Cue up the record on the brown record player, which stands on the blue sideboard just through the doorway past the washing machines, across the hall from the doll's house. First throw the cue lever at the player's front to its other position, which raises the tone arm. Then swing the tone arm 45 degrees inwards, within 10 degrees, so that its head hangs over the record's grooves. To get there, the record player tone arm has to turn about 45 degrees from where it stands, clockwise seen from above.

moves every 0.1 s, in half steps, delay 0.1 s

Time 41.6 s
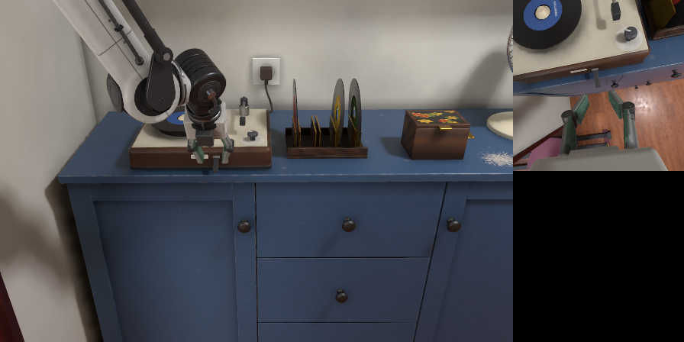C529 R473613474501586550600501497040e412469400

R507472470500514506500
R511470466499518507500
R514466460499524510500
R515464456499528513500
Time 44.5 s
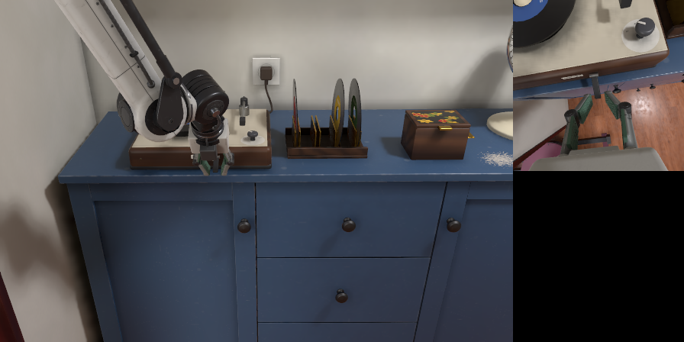C529 R473627483500587550600500500026e418481409

hold
R499508507
R497504506500500500484
R499504504
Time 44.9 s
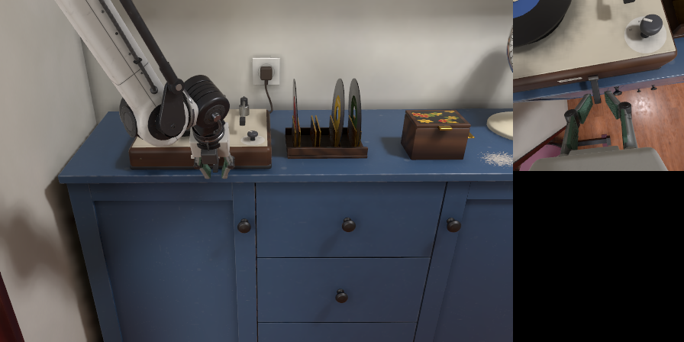C529 R473629484500587550600500500026e418482410

hold
hold
R501502504
R500494503
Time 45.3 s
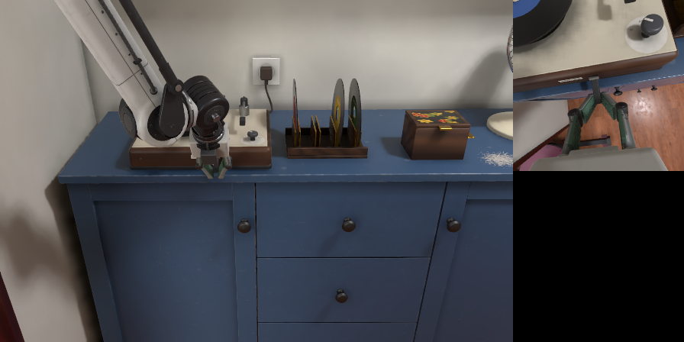C529 R473629484500586550600500500010e418482410

R500484500
R500476500
R500470503
R500472506
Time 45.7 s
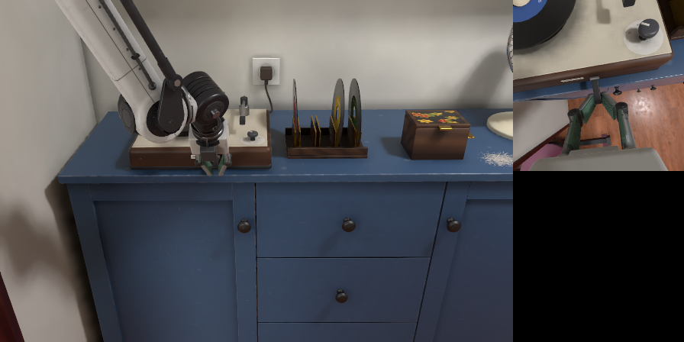C529 R473626483500587550600500500010e417480409

R500476508
R500486508
R500492508
R501496507
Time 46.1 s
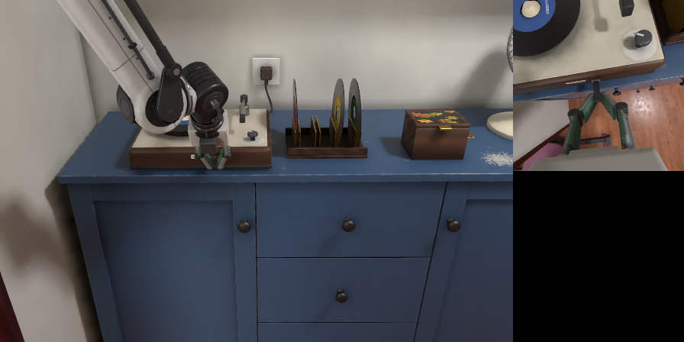C529 R473622484500587550600500500010e415477408

hold
hold
R499504504
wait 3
R500502506500500500516
hold
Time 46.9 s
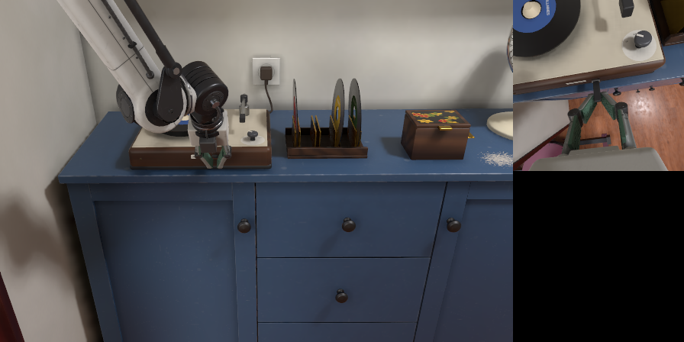C529 R473622484500587550600500500010e416477408

hold
hold
R499502504497500500514
R501486504
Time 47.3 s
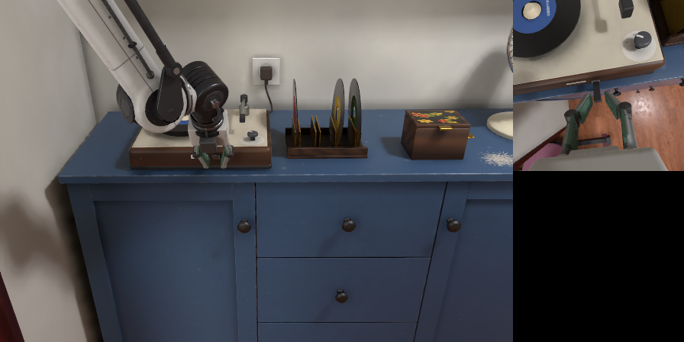C529 R473622484500586550600500500032e415477408

R503462506499500499500
R510430513
R519404524501500496500
R530392541
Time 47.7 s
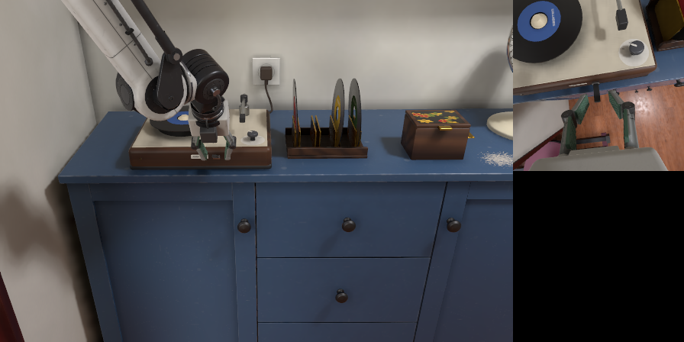C529 R474613485501587550600499500040e412472405

R542394560501500496500
R548412583503500494500
R551432603503500494500
R548458620503500494500
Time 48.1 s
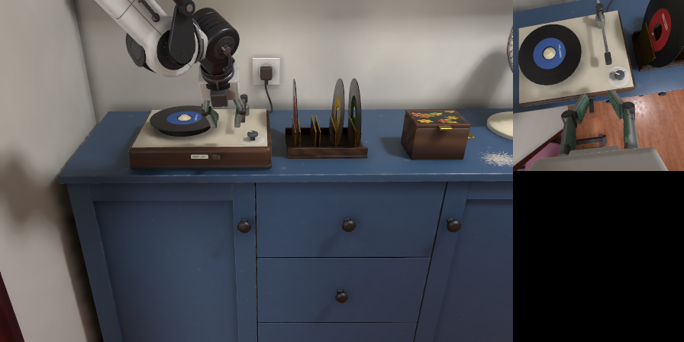C529 R481598495503586551600497500040e408468404

R542482628503500494500
R530502618503500494500
R517514600
R508514569
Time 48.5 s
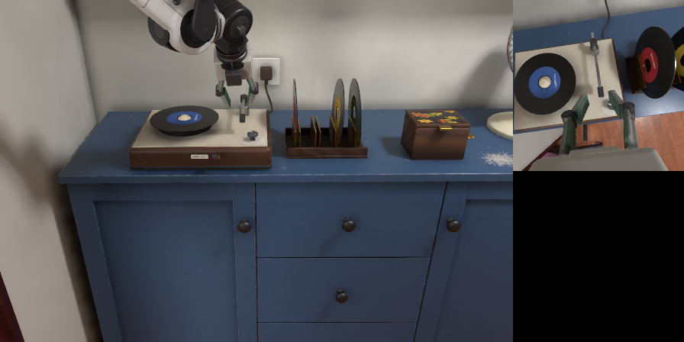C529 R487596513505586551600494500040e409475411

hold
hold
R500506511
hold
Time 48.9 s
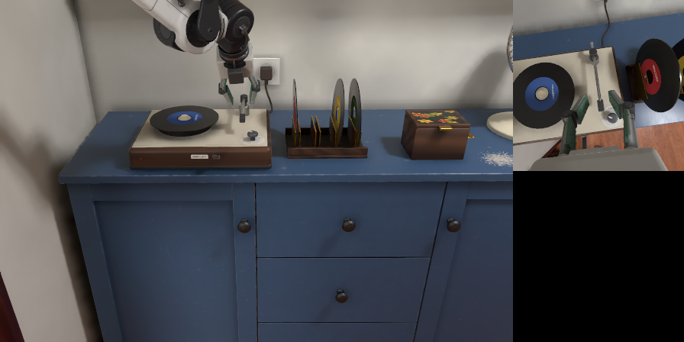C529 R487597517505585552600494500040e410477414

hold
R500522517
R502540527499500499482
R503550534
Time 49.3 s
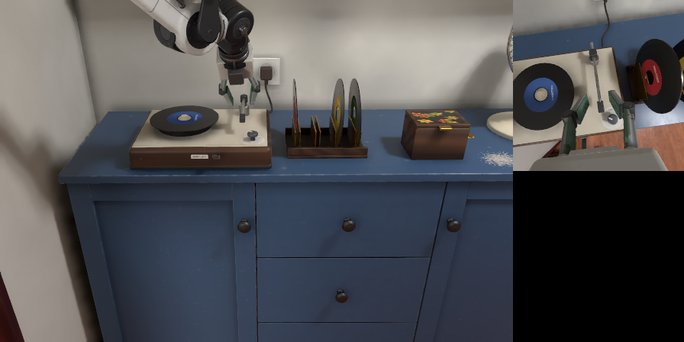C529 R487599518505585552600494500037e410479415

R502548533
R500536525
R500526517500500500486
R500516511
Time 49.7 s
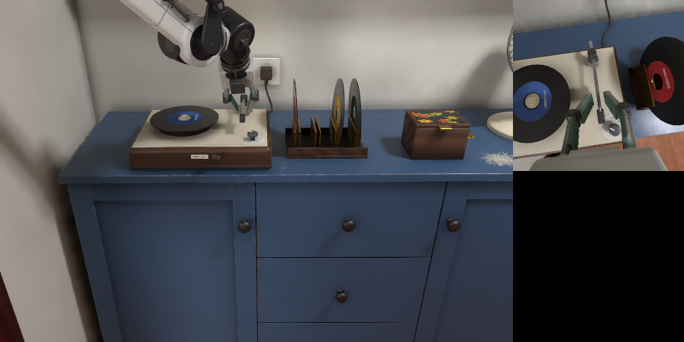C529 R487605522506585552600493500016e412483418

hold
hold
R501506507499500499497
hold
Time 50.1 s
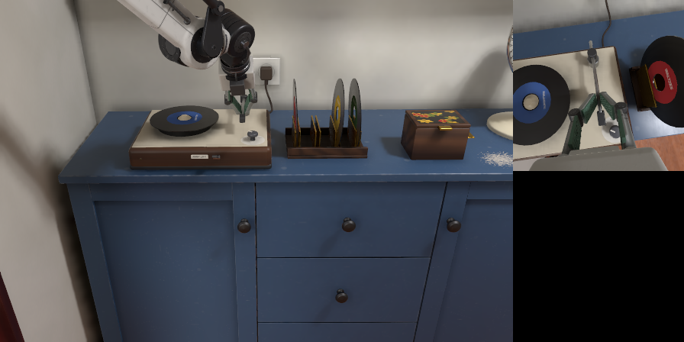C529 R487605522506585552600494500007e412484418

R499506507500502500500
R493506507500508506500
R486506509500518511500
R477506509500528517500
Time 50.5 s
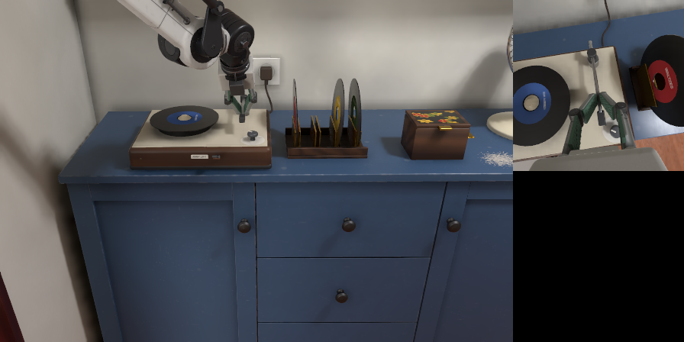C529 R487605522506585552600496496007e412483418

R470506510502536524500
R465506513502542527500
R465506516503546528500
R463506517502546530500
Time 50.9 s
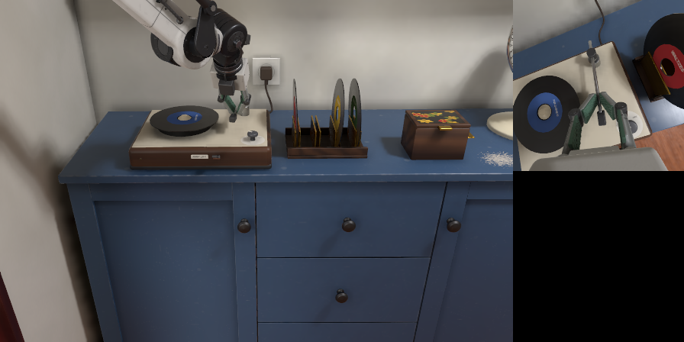C529 R482605523505586552597509476007e410482419

R463506520502546530500
R465506524503544528500
R466504526503544528500
R468504527503544528500
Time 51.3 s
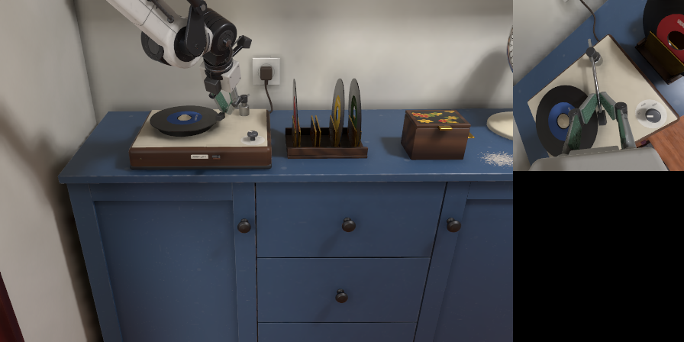C529 R476605525505586551585523453007e407481420

R469504529502542527500
R475504529502536524500
R480504526502530518500
R487504519502520513500
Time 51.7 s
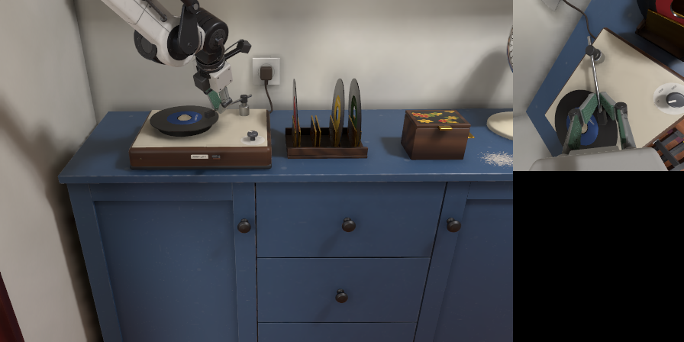C529 R472605528504586551570534437007e405481421

hold
hold
hold
hold
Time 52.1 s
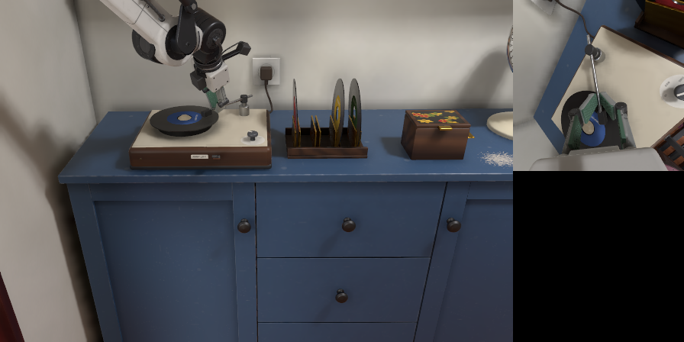C529 R471606529504586551566537434007e405481422

R501502507500500500517
hold
hold
hold
R499502504500500500508
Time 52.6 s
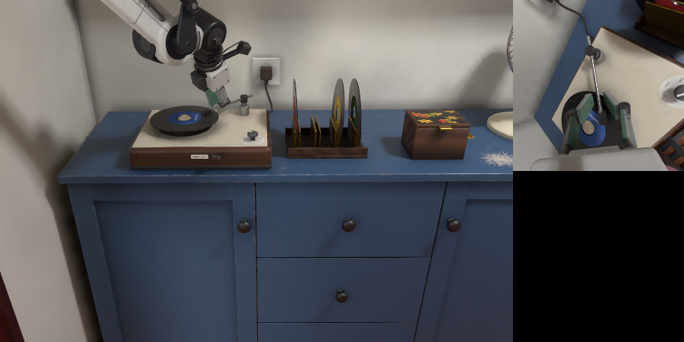C529 R471605529504586552566537434024e405481422

R499486493
R497466477500500500530
R497438449
R495418425500500500540
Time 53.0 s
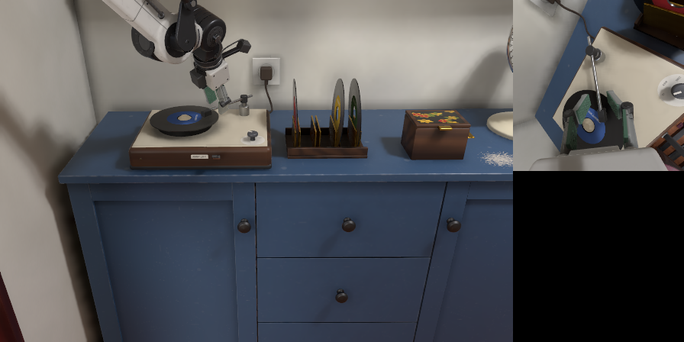C529 R471602527504585552566537435044e404476419

R496410404500500500540
R493414395499500501540
R495430402497500500540
R496448421497500500533
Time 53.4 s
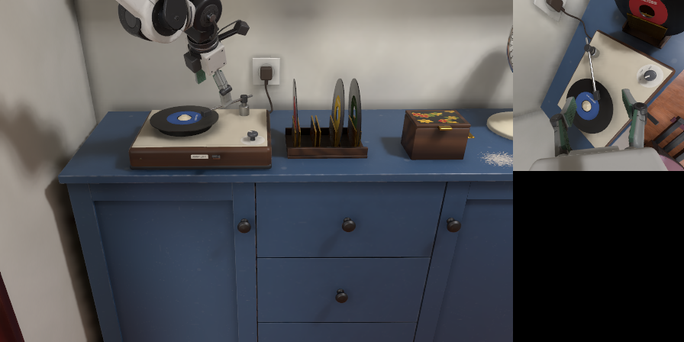C529 R471588511504585552566537435100e399463406

R497470452
R498486476
R497496494500500500500
hold
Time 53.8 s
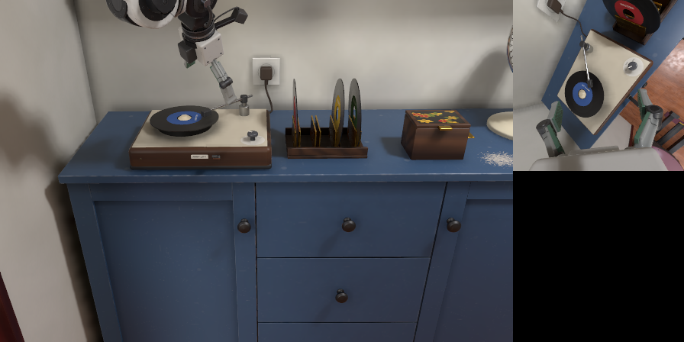C529 R470582503504586551566537434126e396458401

hold
hold
hold
hold
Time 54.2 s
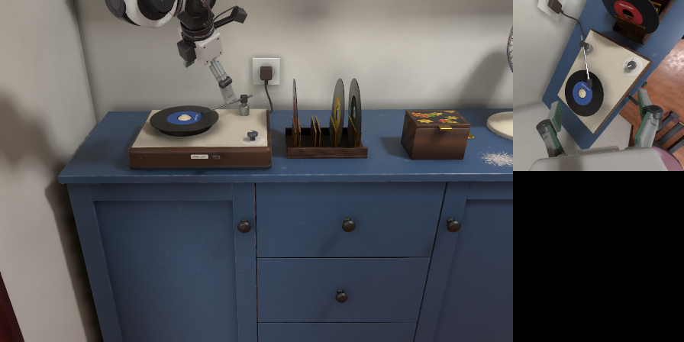C529 R470582502504585552566537434126e396458401

hold
hold
hold
hold
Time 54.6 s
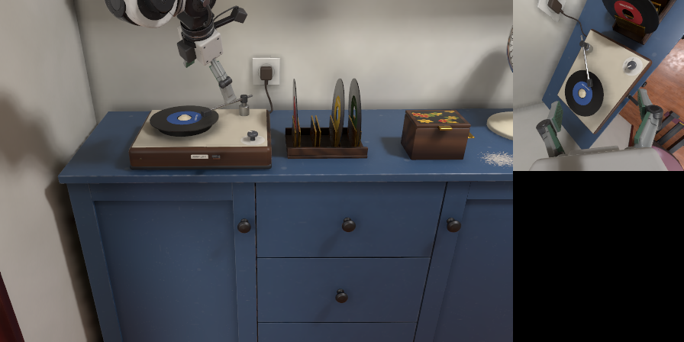C529 R470582502504585552566537434126e396458401

hold
